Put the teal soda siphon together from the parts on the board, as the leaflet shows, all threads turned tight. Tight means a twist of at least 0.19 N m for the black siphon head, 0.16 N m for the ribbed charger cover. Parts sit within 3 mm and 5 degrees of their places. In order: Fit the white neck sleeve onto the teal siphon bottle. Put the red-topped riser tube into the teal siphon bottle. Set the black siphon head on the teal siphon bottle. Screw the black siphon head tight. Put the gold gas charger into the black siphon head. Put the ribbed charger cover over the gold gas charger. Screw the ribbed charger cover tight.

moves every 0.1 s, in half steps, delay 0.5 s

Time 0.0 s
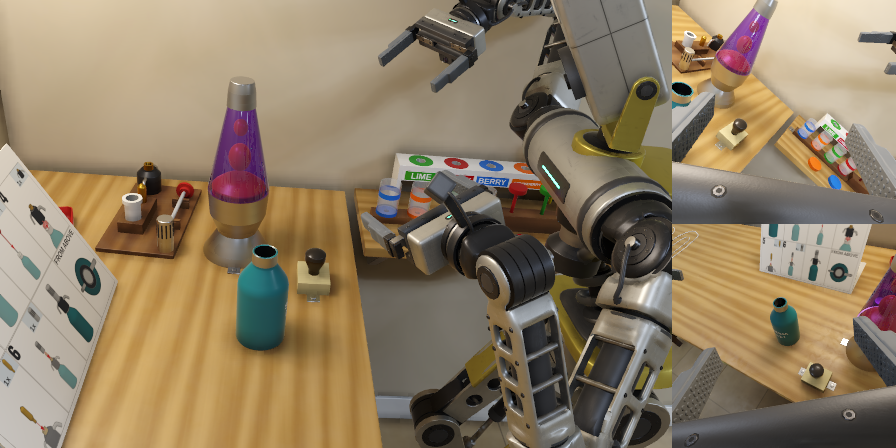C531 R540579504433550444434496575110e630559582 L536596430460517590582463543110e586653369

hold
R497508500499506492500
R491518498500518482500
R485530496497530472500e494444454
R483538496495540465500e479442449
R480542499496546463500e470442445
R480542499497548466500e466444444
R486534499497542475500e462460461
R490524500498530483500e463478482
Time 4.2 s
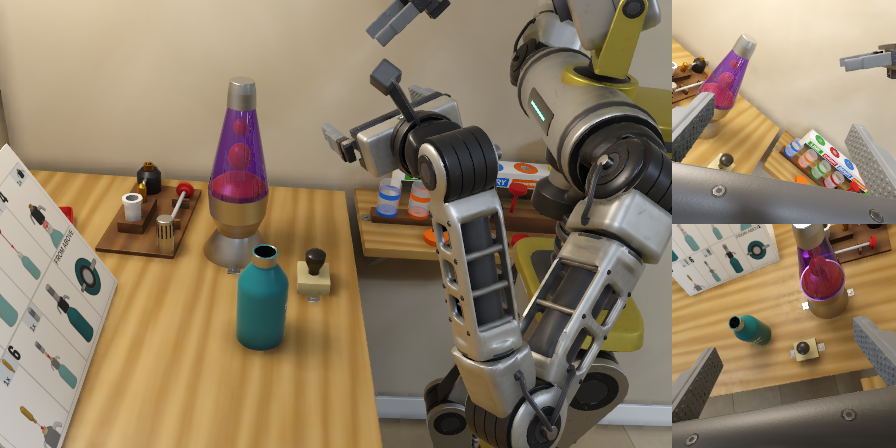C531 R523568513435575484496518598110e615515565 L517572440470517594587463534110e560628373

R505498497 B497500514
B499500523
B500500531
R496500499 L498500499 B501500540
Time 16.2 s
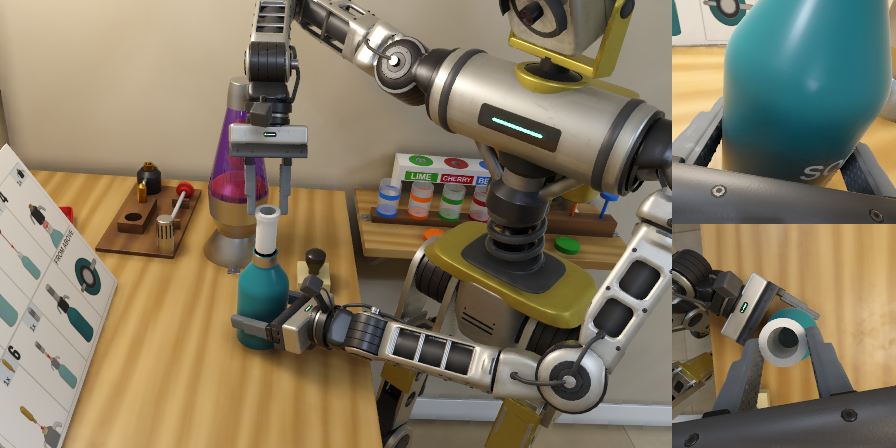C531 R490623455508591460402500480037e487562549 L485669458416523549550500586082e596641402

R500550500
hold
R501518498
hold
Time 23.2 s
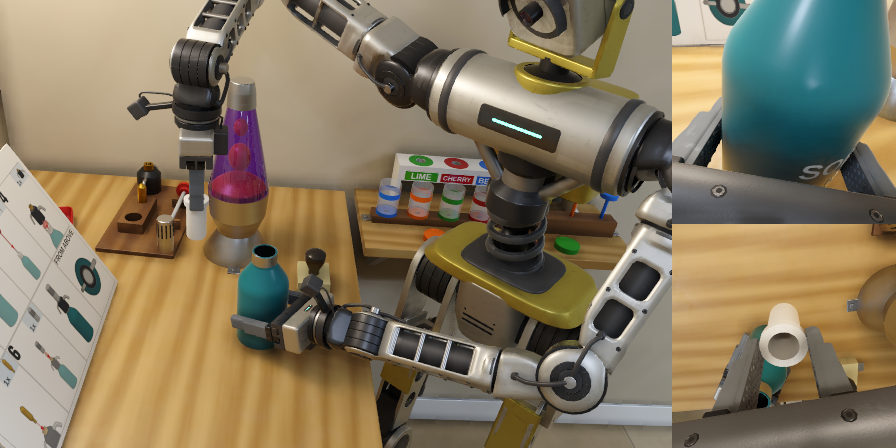C531 R464624466500600500481500598036e481548533 L485669458416523549550500586082e596641403

R542522483500482500500
R520522491500492497500
hold
hold
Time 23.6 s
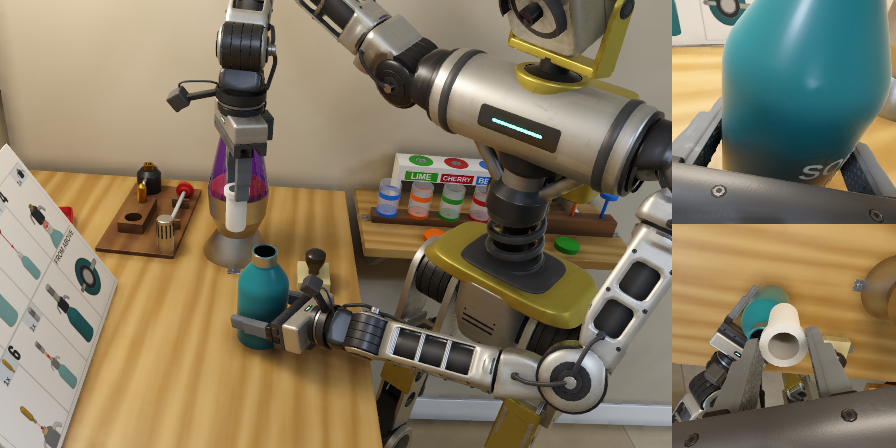C531 R480617459500600500458500591036e482540528 L485669458416523549550500586082e596641403

hold
R498502499
R496506499
R496510499
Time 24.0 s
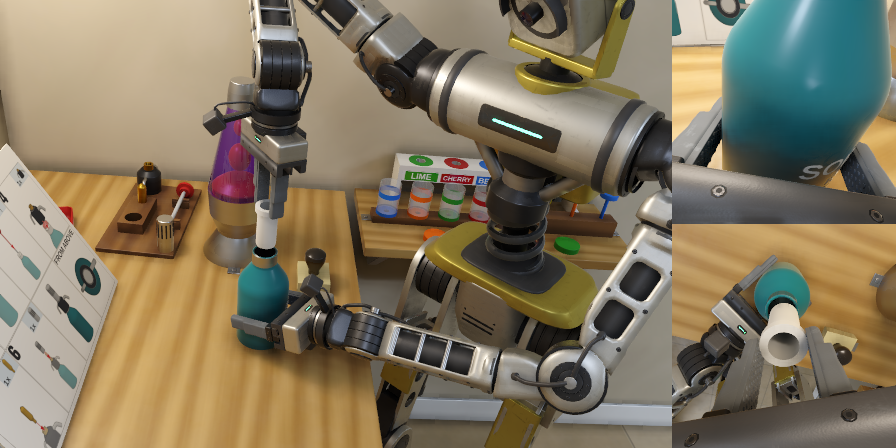C531 R491621455500600500445500583036e481536520 L485669458416523549550500586082e596641403

R498512499
R501514498
R502518501499498502500
R500530500
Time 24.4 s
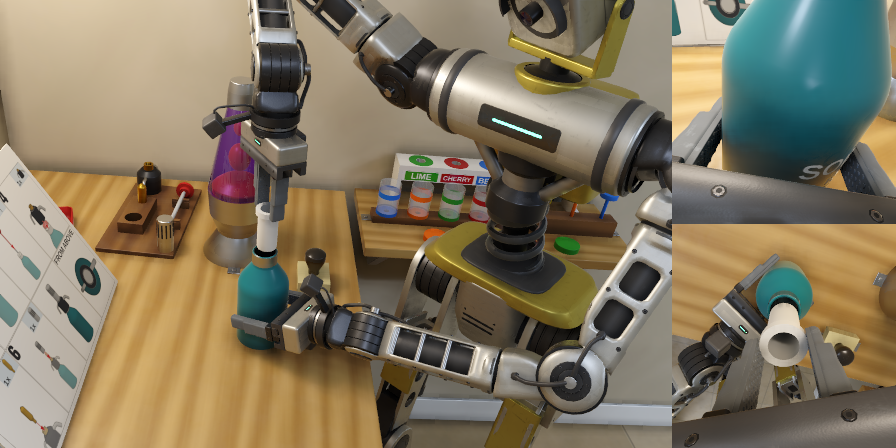C531 R491622455500600500445500584036e481537520 L485669458416523549550500586082e596641403

R500544500500500500500
R500550500
R501548498e484518479
R501536498e487516484
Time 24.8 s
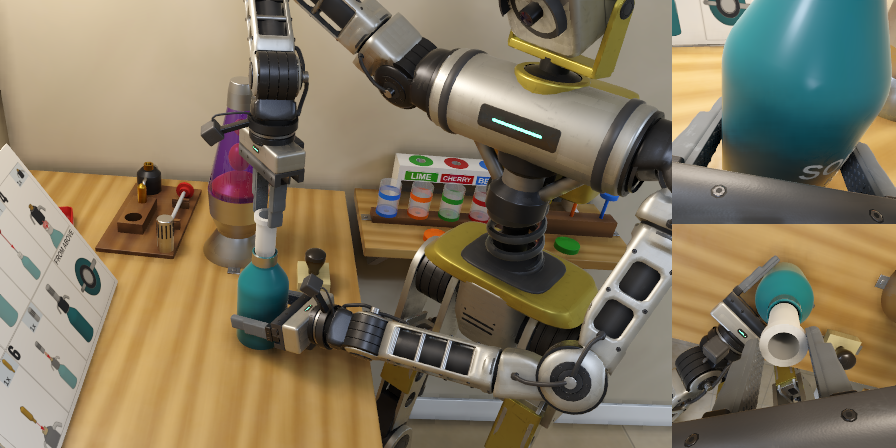C531 R490625455500600500445500583036e480537519 L485669458416523549550500586082e596641403

R500524500e492510488
R500512500e495502493
Re500500497
hold
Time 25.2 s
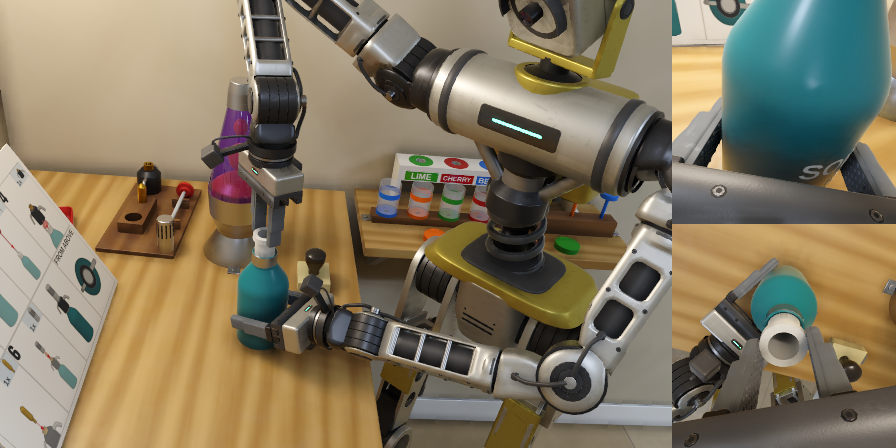C531 R490633455500600500444500583036e478539514 L485669458416523549550500586082e596641403

hold
R500500500500500500518
hold
hold
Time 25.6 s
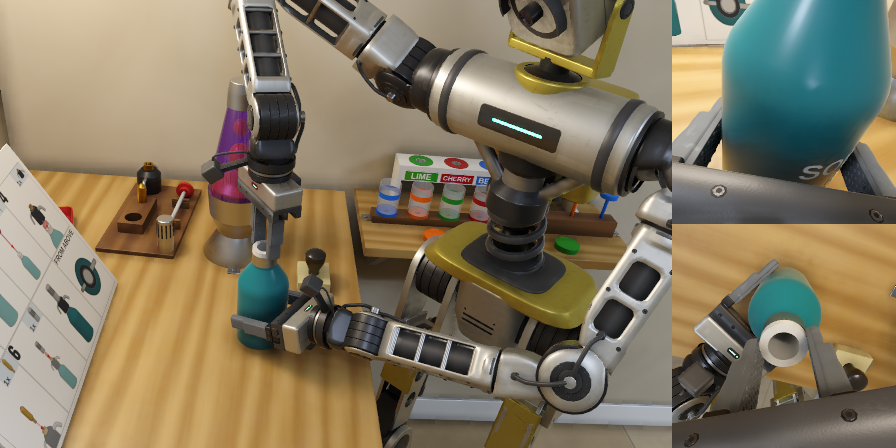C531 R490639455500600500445500583036e476541511 L485669458416523549550500586082e596641403

hold
R502494501
R499472502
R492450504500498500500
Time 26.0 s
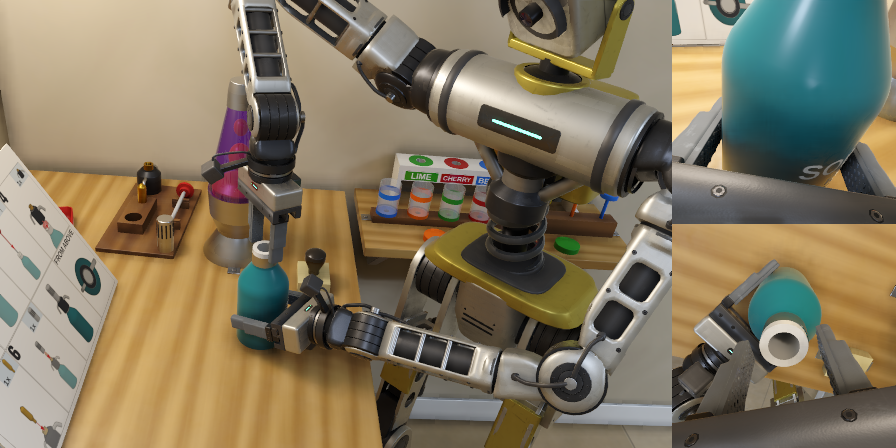C531 R490639455500600500445500583054e476541511 L485669458416523549550500586082e596642403

R462456518499492502500
R428476534497486503500
R404496545497482503500
R394508550497478503500
R389514554498478506500
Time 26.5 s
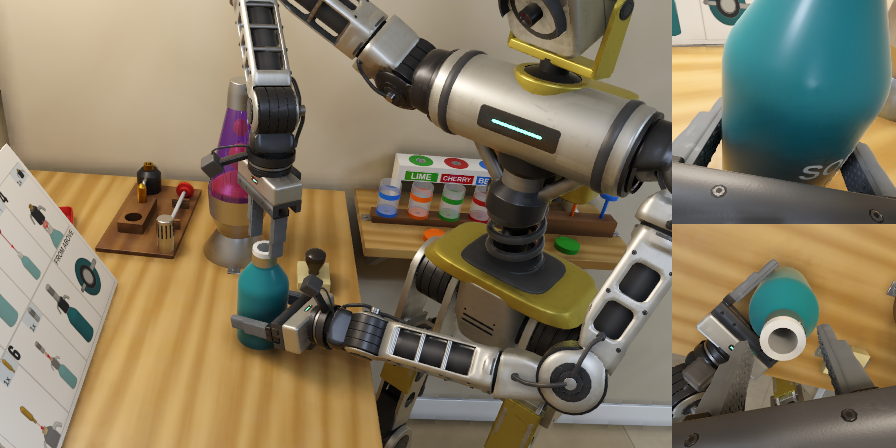C531 R490635455500600500444500583054e477540513 L485669458416523549550500586082e596642403

R386516554498478506500
R388516555498478506500
R391516561499476507500
R399518570498476509500e511522524
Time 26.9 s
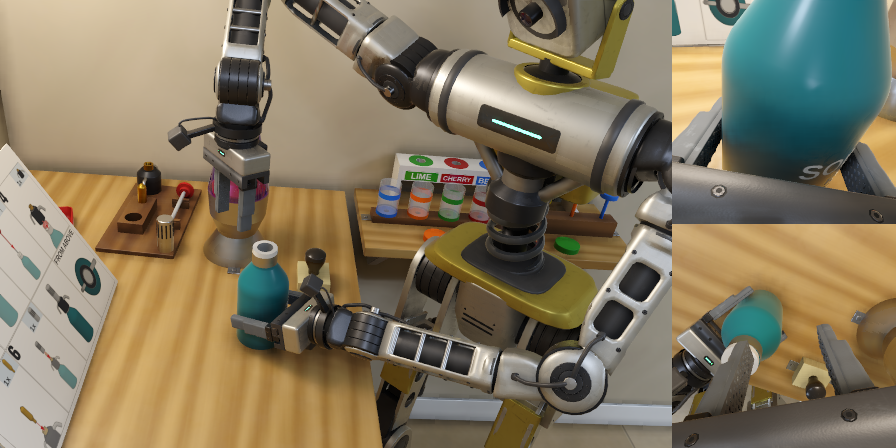C531 R474631462499600498436501577054e479546528 L485669458416523549550500586082e596642403

R407520579498474509492e513500519
R422524592498474509500e519476515
R441528604500472510500
R463528615500472510500
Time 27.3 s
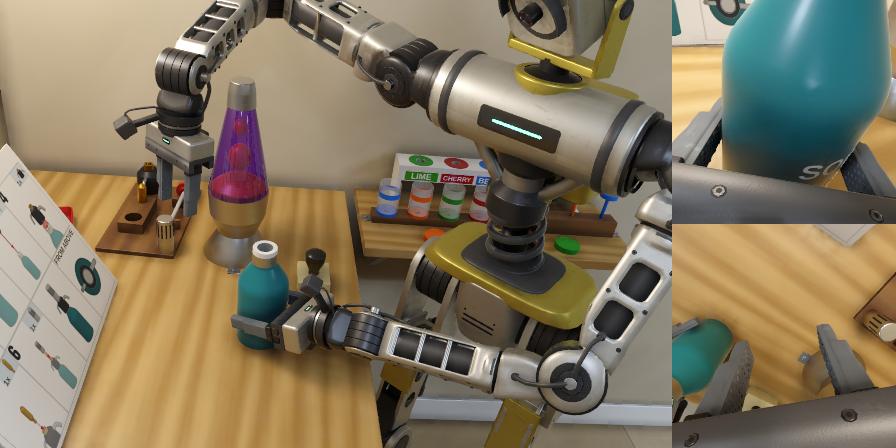C531 R450634474496600495424501565054e481559540 L485669458416523549550500586082e596642403

R483530618499474507500
R505532617499476507500
R520534617501476508500
R527534618501476508500
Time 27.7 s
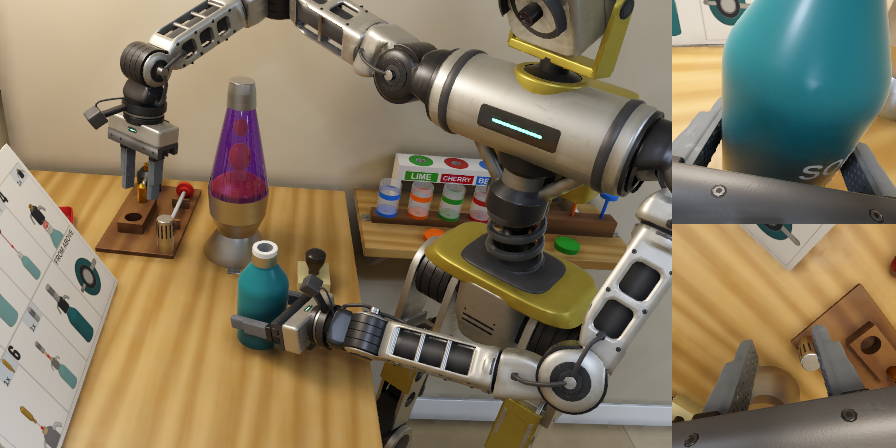C531 R432639492492599492413497549046e483560544 L485669458416523549550500586082e596641403

R529534617501478506500
R530536615501478506500
R532534616501478506500
R531532611502478507500
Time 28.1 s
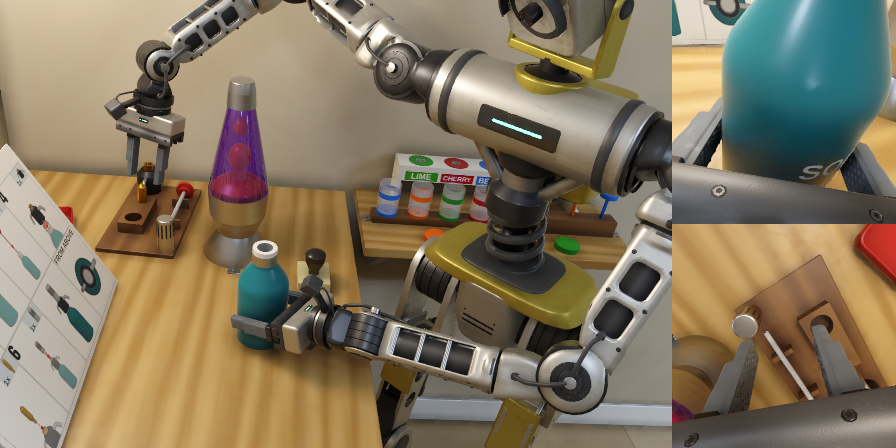C531 R430646516488599489405492532046e490553548 L485669458416523549550500586082e596642403

R529530601502480507500
R522524577502484504500
R515516554502490501500
R508508528
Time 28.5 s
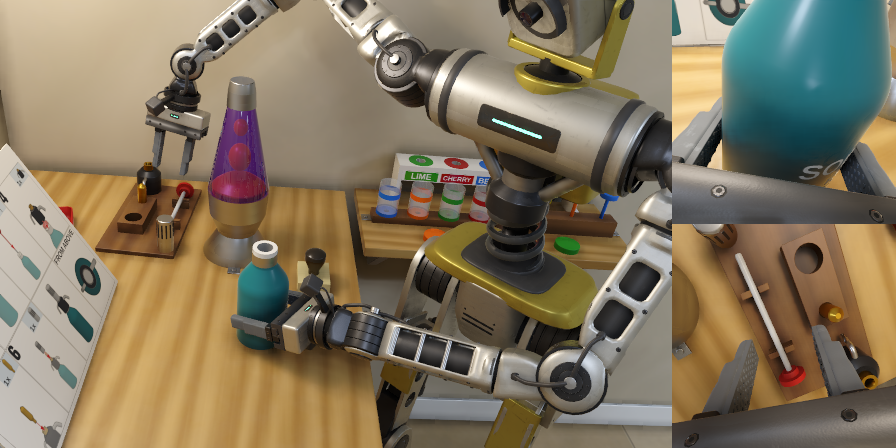C531 R435653541485598486402487516046e498552555 L485669458416523549550500586082e596642403

R504502508500498500500
hold
hold
R495518496
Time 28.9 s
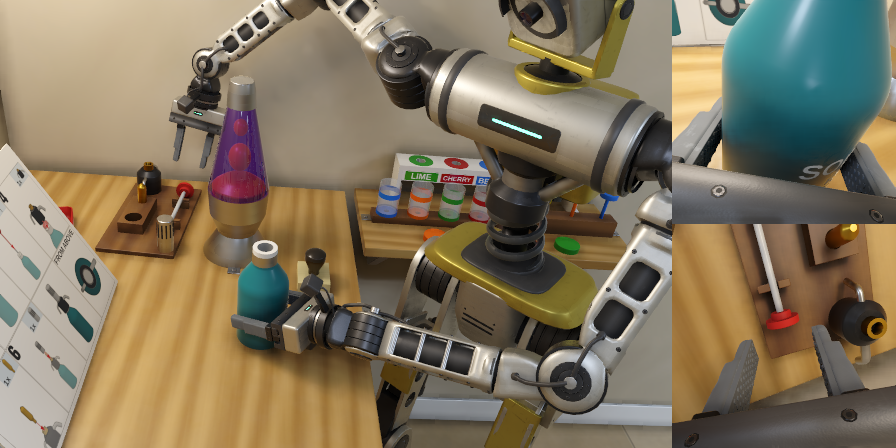C531 R440659560483597484402483503046e504557561 L485669458416523549550500586082e596642403

R491538492
R488550490502500501500
R489552491
R492546491
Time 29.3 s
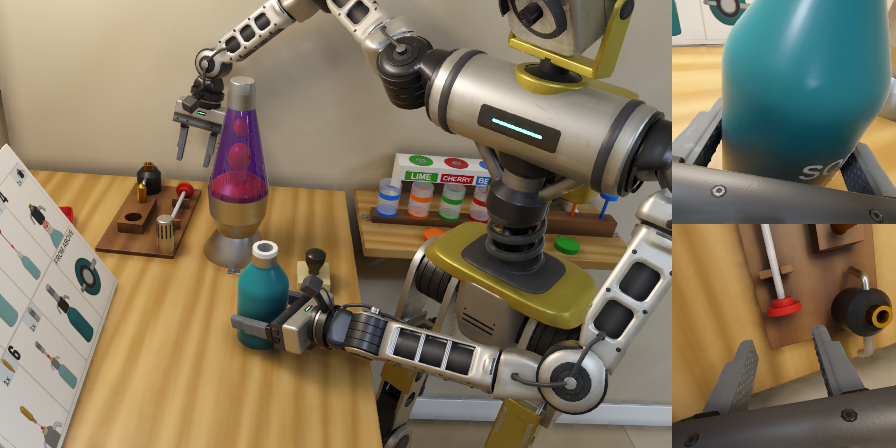C531 R441659562483597484402483502046e505559562 L485669458416523549550500586082e596642403

R492536494
R494528495
R498522496
R498512499
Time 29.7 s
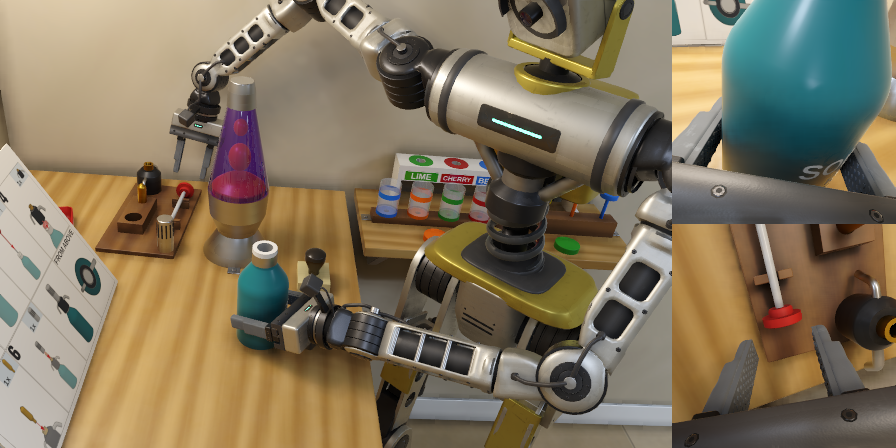C531 R439667561482597484402482502046e501563561 L485669458416523549550500586082e596642403

hold
hold
R500498500500500500483
hold
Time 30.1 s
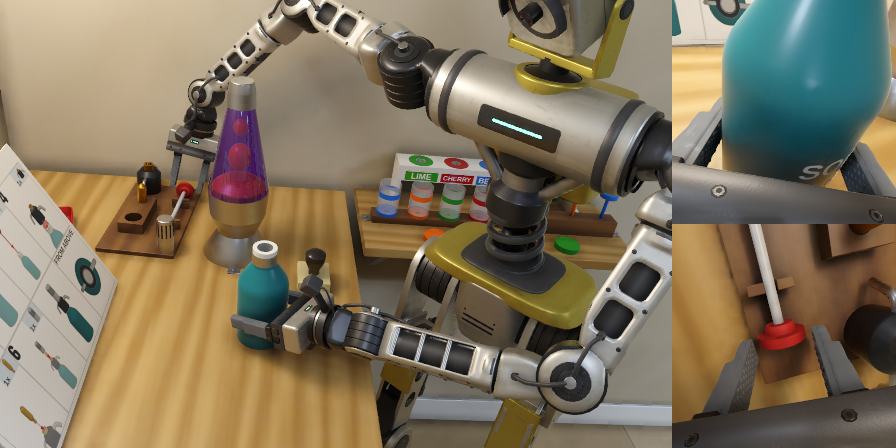C531 R438675559482597485402482502046e497568559 L485669458416523549550500586082e596642403

hold
hold
R502500501500500500491
hold
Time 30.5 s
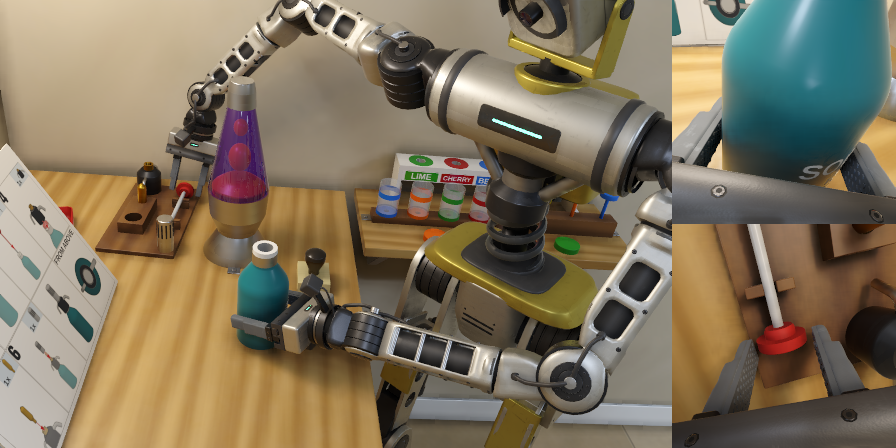C531 R438676559482597485402482502046e496570558 L485669458416523549550500586082e596642403

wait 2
R500480500
R501458498
R501428498
R502408491498504496500
R507394469493514486500
R513392446488524477500
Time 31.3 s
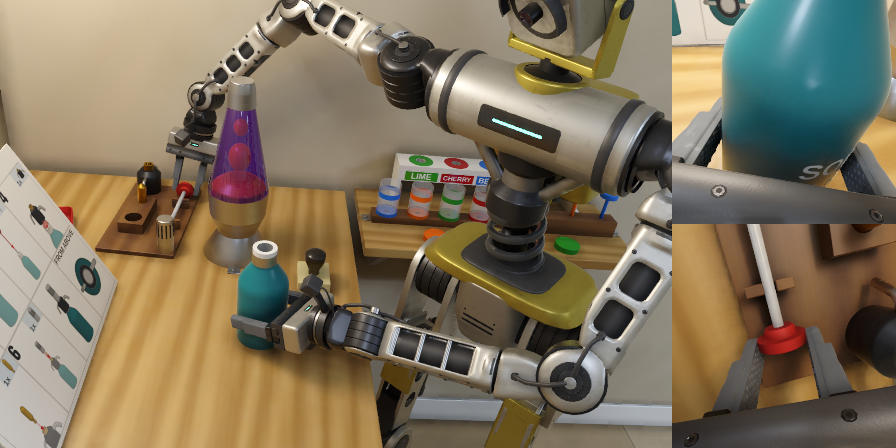C531 R438676559482597485402482502036e496569558 L485669458416523549550500586082e596642403

R517394429486532470500
R519396420487536466500e507456485
R520398418489536463500
R522398420489538463500
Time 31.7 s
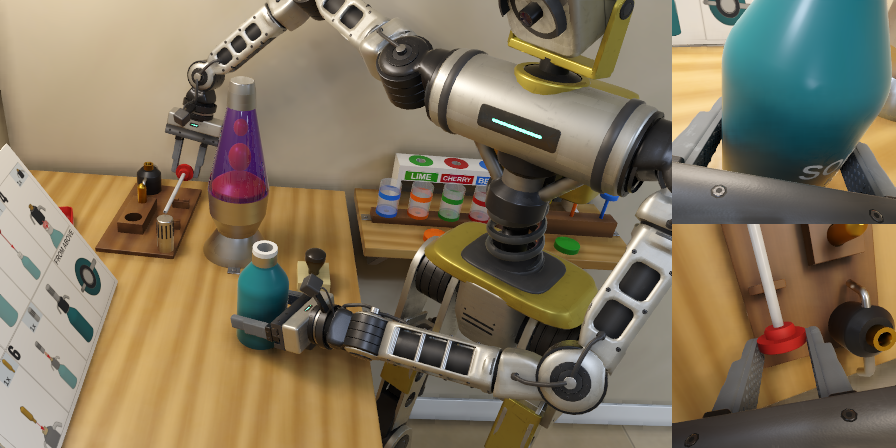C531 R438662559483597485401483503036e501560560 L485669458416523549550500586082e596642403

R522396417490538461500
R522396417493536461500
R520396418496536461500
R520396418497536459500
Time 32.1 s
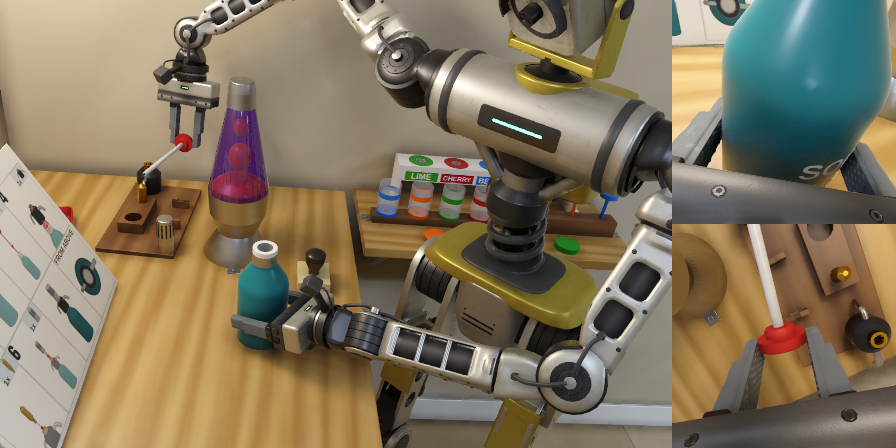C531 R441639545499598479403504525036e504548558 L485669458416523549550500586082e596642403

R526400415500536456500
R532408410502538450500
R542420405506540445500e480470452
R550434401508540442500e482468449
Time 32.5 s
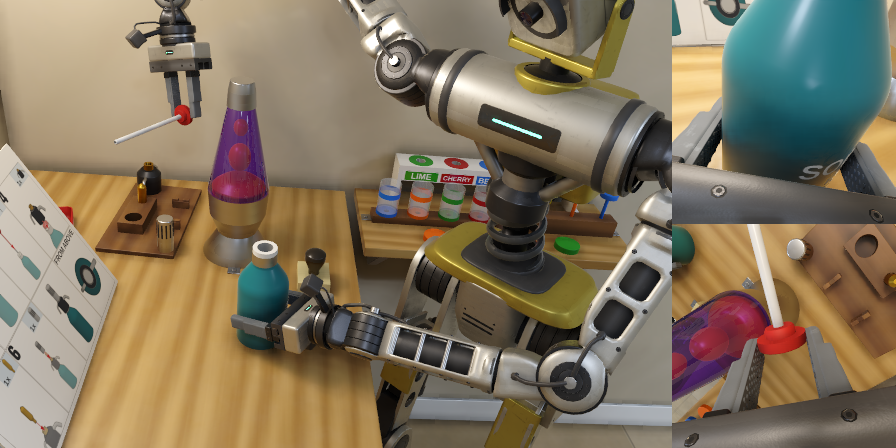C531 R446617527519594471419532549036e503541552 L485669458416523549550500586082e596642403

R558454400514540439500
R564472405516538436500
R569490409519534436500
R572502412521532437500e481502479
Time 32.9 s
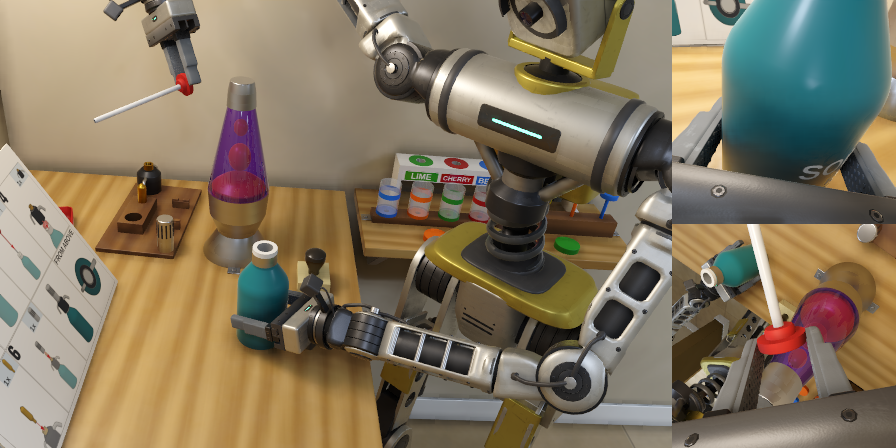C531 R451595509540584464449553568036e499535545 L485669458416523549550500586082e596642403

R573510410523528437500e478508479
R575514411525524435500e473510470
R574516413528520435500e466520475
R569514419529516439500e465524477
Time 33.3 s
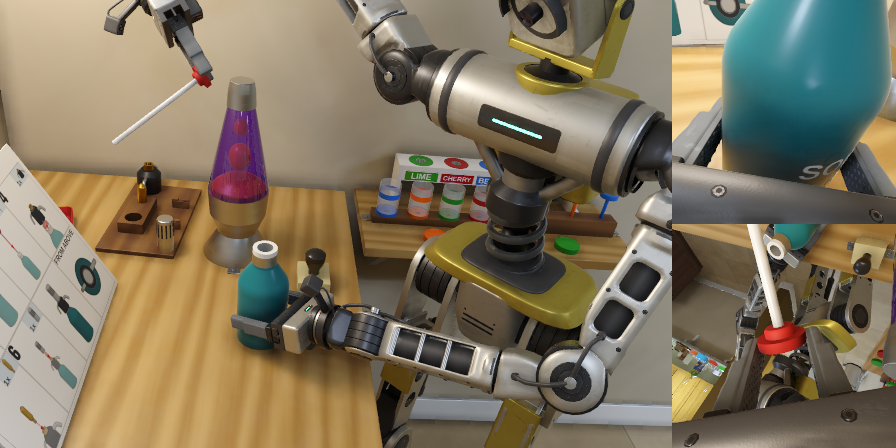C531 R463584488562565457496558582036e495529534 L485669458416523549550500586082e596642403

R553510438525510451500
R537508455518506466500
R520506475508504484500
hold
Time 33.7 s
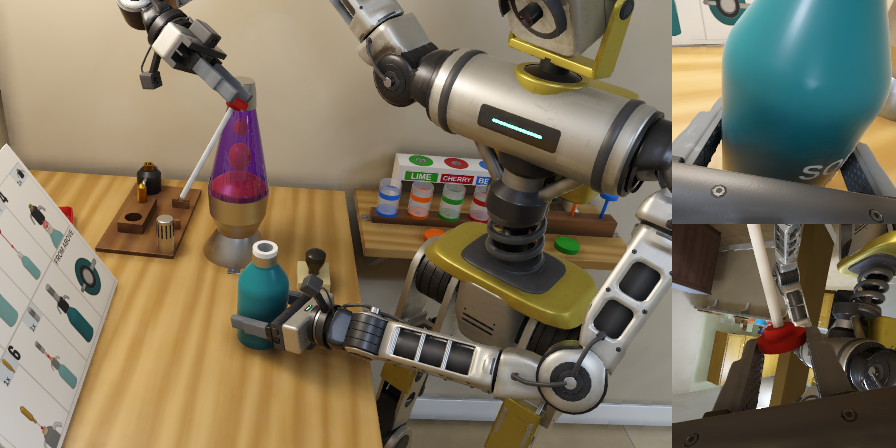C531 R479586469578539452536534587036e491530528 L485669458416523549550500586082e596642403

R502500501500502500500
hold
R500504500
R501518498
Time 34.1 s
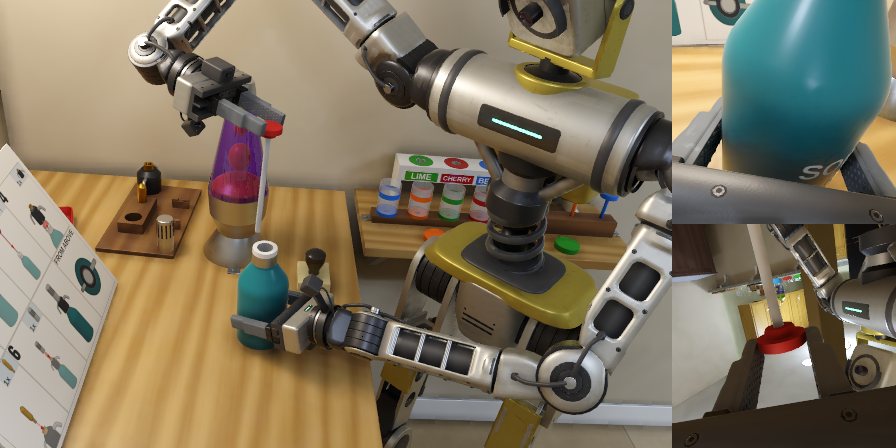C531 R491587455585517451549502587036e484534522 L485669458416523549550500586082e596641403

R504534498
R503544500
R500550500
R500562500e475534487
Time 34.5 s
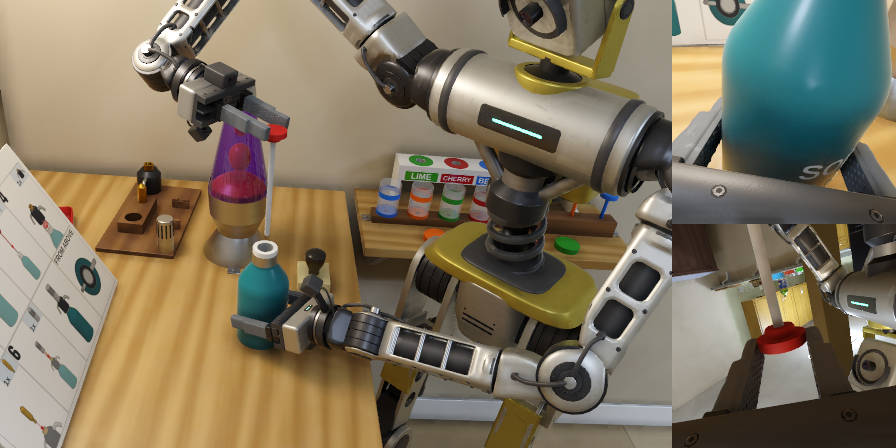C531 R492588454585516450551500586036e484534522 L485669458416523549550500586082e596641403

R500572500e471540482
R500582500e468550482
R500586500e468556482
R502586501e471556479
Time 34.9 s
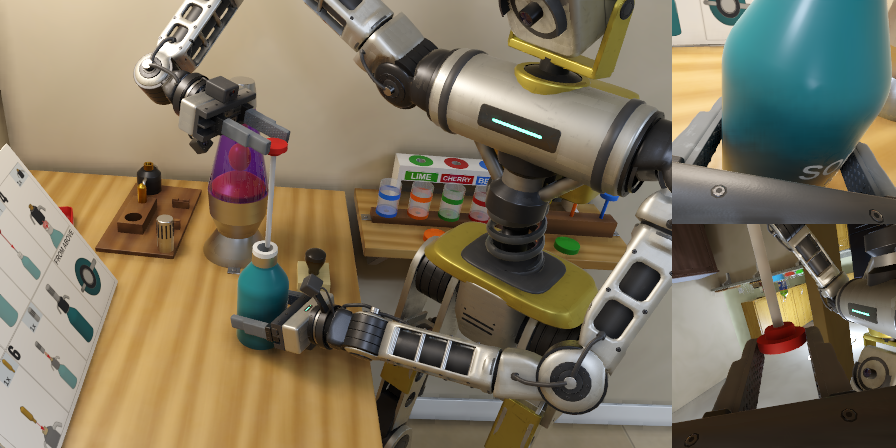C531 R493594454585516450551500586036e481537522 L485669458416523549550500586082e596641403

R502582501e475554474
R500566500
R500546500
R501522498
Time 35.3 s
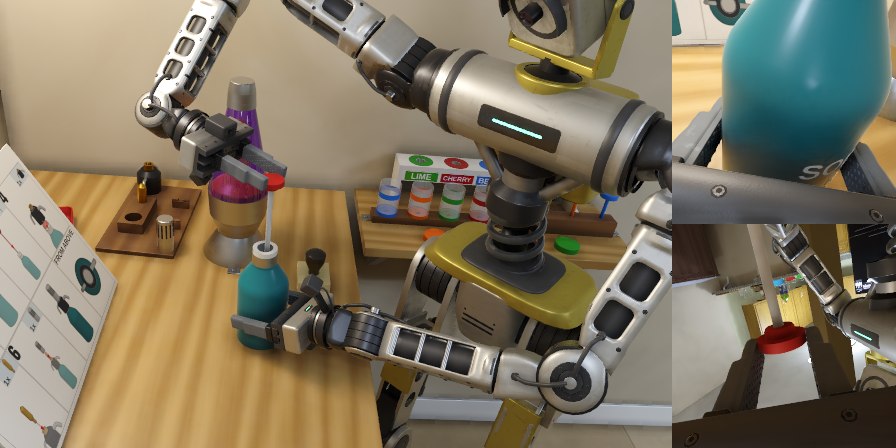C531 R492609454585516450550500586036e475546519 L485669458416523549550500586082e596642403

hold
R500500500
hold
hold
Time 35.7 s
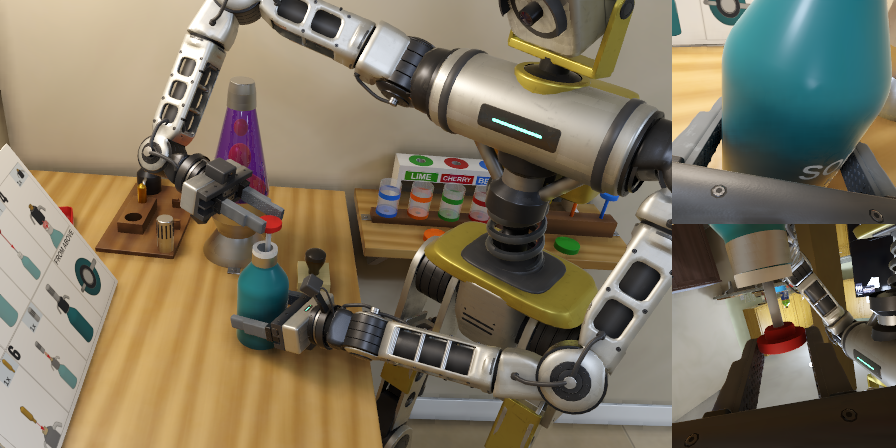C531 R493626454585516450551500586036e470558514 L485669458416523549550500586082e596641403

R497504503
R493510505
R495512503
R499512502
R501514498
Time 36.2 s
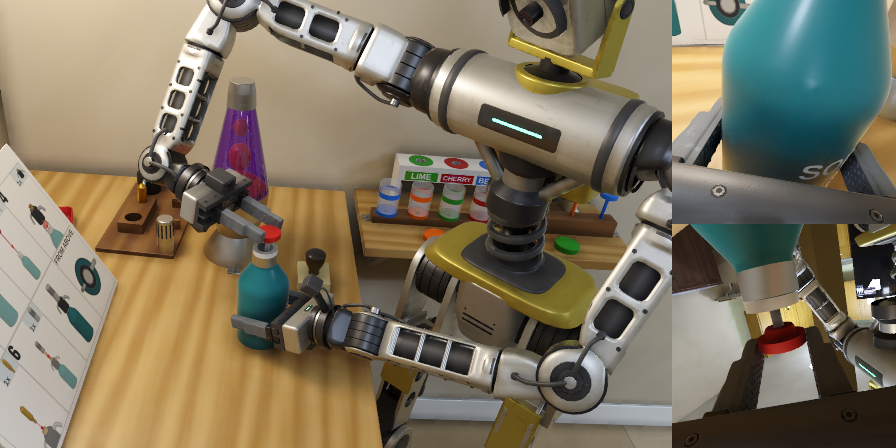C531 R492629454585516450551500586036e469559513 L485669458416523549550500586082e596641403

R501514498
R500512500
R500510500
hold
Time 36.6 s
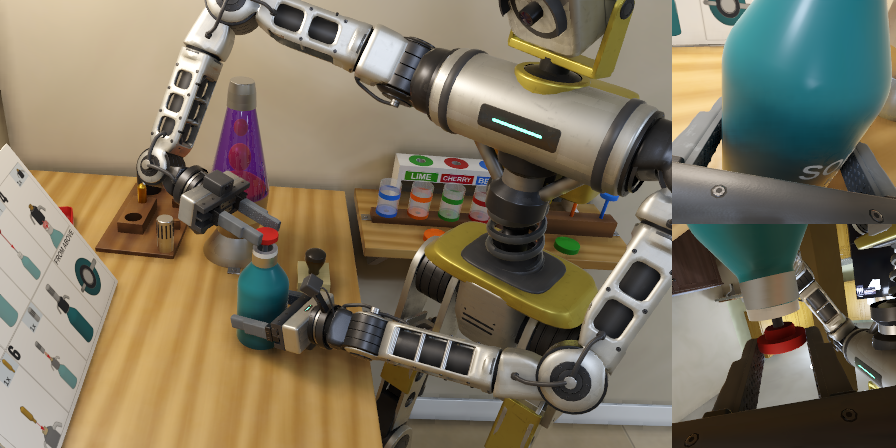C531 R491631454585516450551500586036e469561512 L485669458416523549550500586082e596641403

hold
hold
R500500500498500499516
hold
